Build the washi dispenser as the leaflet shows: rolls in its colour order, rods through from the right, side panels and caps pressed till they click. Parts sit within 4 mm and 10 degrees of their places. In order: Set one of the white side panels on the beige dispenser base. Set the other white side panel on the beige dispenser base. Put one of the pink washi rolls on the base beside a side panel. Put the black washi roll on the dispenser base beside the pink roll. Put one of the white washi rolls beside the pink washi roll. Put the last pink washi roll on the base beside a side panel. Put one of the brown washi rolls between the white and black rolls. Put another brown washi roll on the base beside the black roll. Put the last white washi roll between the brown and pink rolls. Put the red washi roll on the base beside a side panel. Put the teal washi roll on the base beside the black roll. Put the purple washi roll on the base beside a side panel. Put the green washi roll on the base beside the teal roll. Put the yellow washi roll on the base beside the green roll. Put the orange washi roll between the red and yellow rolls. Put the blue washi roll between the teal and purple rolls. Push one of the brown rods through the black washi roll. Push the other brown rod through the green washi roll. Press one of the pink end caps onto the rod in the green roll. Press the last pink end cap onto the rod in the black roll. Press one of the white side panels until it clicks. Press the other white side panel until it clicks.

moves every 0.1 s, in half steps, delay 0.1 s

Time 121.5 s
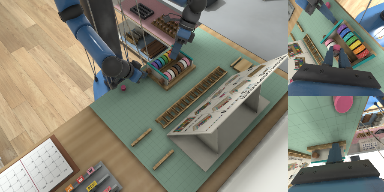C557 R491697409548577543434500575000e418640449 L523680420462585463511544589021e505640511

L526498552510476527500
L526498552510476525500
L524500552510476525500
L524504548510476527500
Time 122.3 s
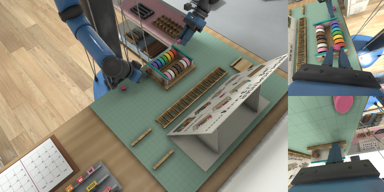C557 R491697409548577543434500575000e418640449 L533682442445571456461525589021e502640515

L512544525510476525500
L514546523508476525500
L511542519508478523500
L507536515508482519500
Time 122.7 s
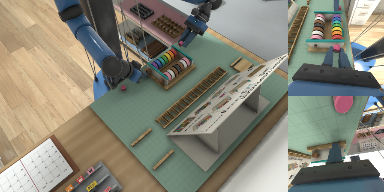C557 R491697409548577543434500575000e418640449 L536693448439560449440508580021e503640514

L496526502505488512500
L485516491502494504500
L485508489502498502500
L492502495
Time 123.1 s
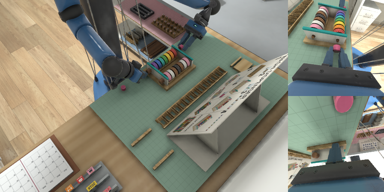C557 R492697409548577543434500575000e418640449 L536698448439557446434500575021e503640514

hold
hold
hold
hold
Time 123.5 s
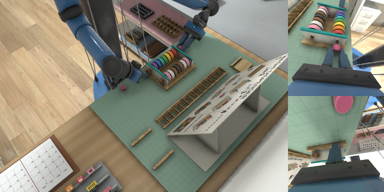C557 R491697409548577543434500575000e418640449 L534698447438557446434500575021e503640514

R502500502 L498498496
R504500504 L496498494
R504498504 L494498494
L494500494
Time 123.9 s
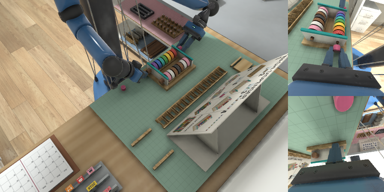C557 R492697409548577543434500575000e418640449 L534698447438557446434500575021e503640514

R502500502 L494500494
L494500494
L492500495
L492500495
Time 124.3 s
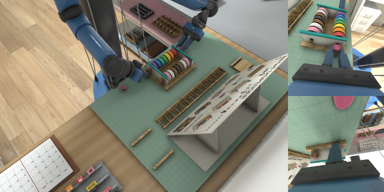C557 R492697410548577543434500575000e418640449 L533698445438557446434500575021e502640515

R502500502 L491498493
L494498494
L498500498
R500498500 L500500502
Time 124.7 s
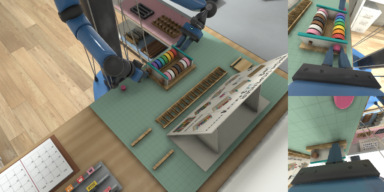C557 R493697410548577543434500575000e418640449 L531698444438557446434500575021e502640515

hold
R498500500
hold
hold
R481486485498500500540
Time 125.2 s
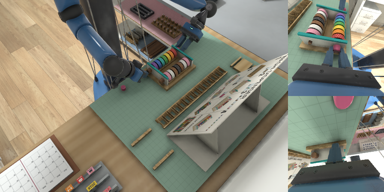C557 R492697410548577543434500575000e418640449 L531698445438557446434500575021e502640515

R458474471494500504500
R437480463489500513500
R423490462483500519500 L500500500
R419494464482500521500
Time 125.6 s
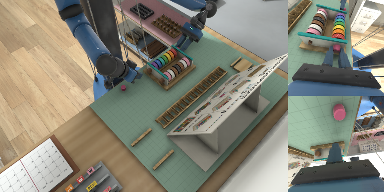C557 R484694404545580539434500575000e418640451 L531698445438557446434500575021e502640515

R427498467484500521500
R452508478487498515500
R475518488493498509500
R490516497
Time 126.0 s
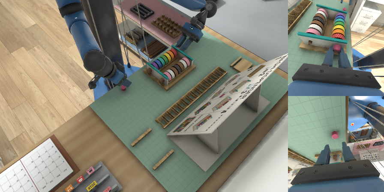C557 R470693398533590529434500575040e418640454 L531698445438557446434500575021e502640515

hold
hold
hold
hold
R500512498
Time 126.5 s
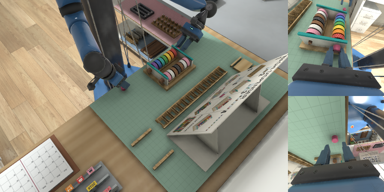C557 R468695397532591528433500575040e418639454 L531698445438557446434500575021e502640515

R500524498
R500528500
R500526500
R500516500
